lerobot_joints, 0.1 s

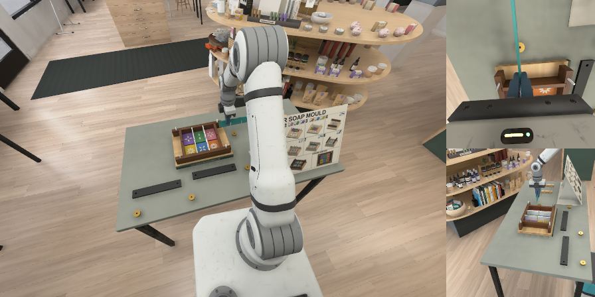R joints 0 38 97 0 45 85, 625 0 941, 0 0 -100, -100 -9 0, 3. Torso joints 540. Base. Camera -3 137 1563, 59 -11 -80, -18 -98 0
{"j1.pos": 0.0, "j2.pos": 38.3, "j3.pos": 96.9, "j4.pos": -0.3, "j5.pos": 44.8, "j6.pos": 85.3, "grip.pos": 3, "t1.pos": 540.3, "forward.pos": 0.0, "left.pos": 0.0, "turn_left.pos": 0.0}

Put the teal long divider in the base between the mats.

{"j1.pos": -6.6, "j2.pos": 37.1, "j3.pos": 99.4, "j4.pos": 0.1, "j5.pos": 43.7, "j6.pos": 91.4, "grip.pos": 0, "t1.pos": 540.3, "forward.pos": -0.1, "left.pos": 0.0, "turn_left.pos": 0.0}
